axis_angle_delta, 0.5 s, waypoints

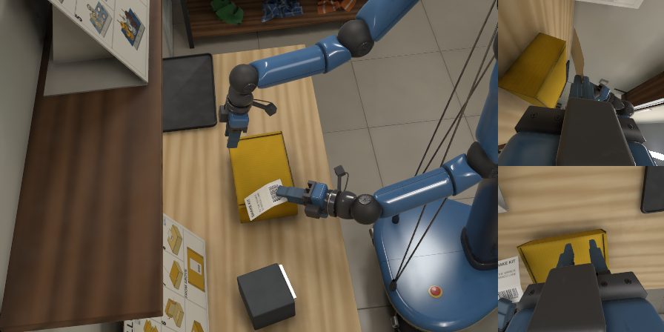R 701 -28 151, 24 1 -97, 5 -100 0, 32. L 586 175 145, 87 -47 -14, 17 2 98, 4. Base. Camera 660 1222 1580, 0 -62 -78, -99 10 -8

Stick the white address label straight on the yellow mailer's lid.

right position: -0.2 0.3 -0.3; rotation: -0.13 -0.99 -0.10 0.2
left position: 0.0 -14.4 -0.7; rotation: -0.03 -0.03 -1.00 4.8; gripper: 0.0
base: 0.0 0.0 0.0
